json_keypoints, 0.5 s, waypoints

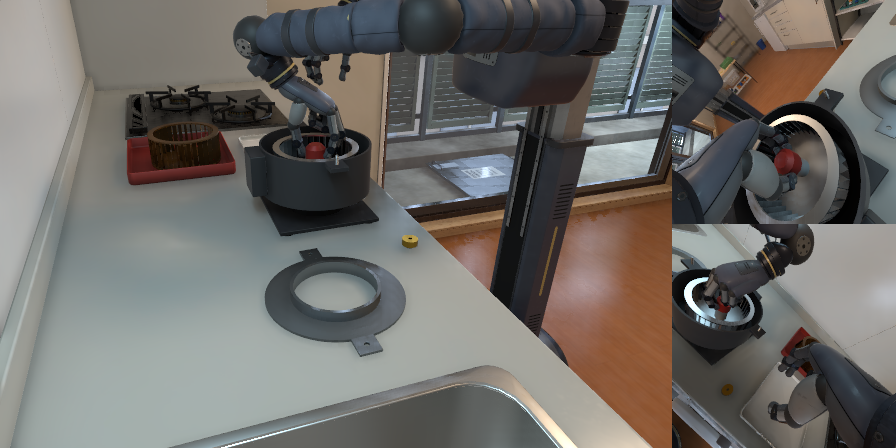R 417 -125 206, 0 0 -100, 98 21 0, 46, tips 15 16 124, 24 77 125, 7 77 125, -10 40 66, -22 39 60. L 520 99 122, 0 0 -100, 94 -33 0, 31, tips 14 -24 124, 24 -69 126, 6 -70 126, -10 -43 56, -22 -41 51. Base. Camera 785 979 454, -29 -83 -47, -95 32 2
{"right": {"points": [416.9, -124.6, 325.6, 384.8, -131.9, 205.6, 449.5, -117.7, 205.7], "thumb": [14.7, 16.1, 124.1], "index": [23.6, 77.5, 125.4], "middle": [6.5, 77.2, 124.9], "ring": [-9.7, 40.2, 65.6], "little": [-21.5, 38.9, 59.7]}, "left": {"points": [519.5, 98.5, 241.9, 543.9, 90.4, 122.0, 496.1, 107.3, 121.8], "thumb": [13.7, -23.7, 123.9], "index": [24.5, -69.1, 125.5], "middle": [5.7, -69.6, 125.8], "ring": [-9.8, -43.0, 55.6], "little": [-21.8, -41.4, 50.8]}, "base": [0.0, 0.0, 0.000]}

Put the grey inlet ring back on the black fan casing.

{"right": {"points": [416.2, -124.8, 325.8, 384.2, -132.2, 205.8, 449.0, -117.9, 205.9], "thumb": [14.6, 16.2, 124.1], "middle": [6.5, 77.3, 124.9], "ring": [-9.8, 40.2, 65.7], "little": [-20.8, 38.8, 59.0]}, "left": {"points": [519.5, 99.5, 244.4, 548.4, 112.2, 124.4, 491.0, 85.9, 124.4], "thumb": [14.3, -17.7, 124.1], "index": [23.6, -76.0, 125.6], "middle": [5.7, -75.9, 125.9], "ring": [-9.8, -41.0, 59.7], "little": [-21.8, -40.4, 53.8]}, "base": [-0.1, 0.0, 0.000]}
